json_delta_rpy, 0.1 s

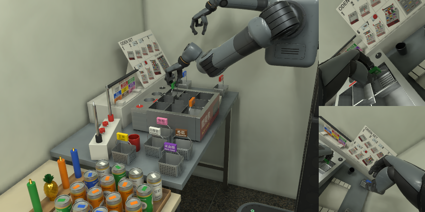R 544 -388 414, 0 -1 -100, 100 0 0, 27, tips 17 25 124, 25 68 124, 6 68 125, -13 40 66. L 610 -160 179, 3 0 -100, -100 3 -3, 8, tips 16 -35 123, 25 -59 125, 6 -59 124, -14 -43 57. Base. Camera 3 1278 741, 40 -82 -40, -91 -42 -5

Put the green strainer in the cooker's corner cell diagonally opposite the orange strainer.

{"left": {"position": {"x": -0.8, "y": -0.3, "z": 0.1}, "rotation": {"roll": 0.0, "pitch": 0.1, "yaw": 0.5}, "grip": 0.00}}
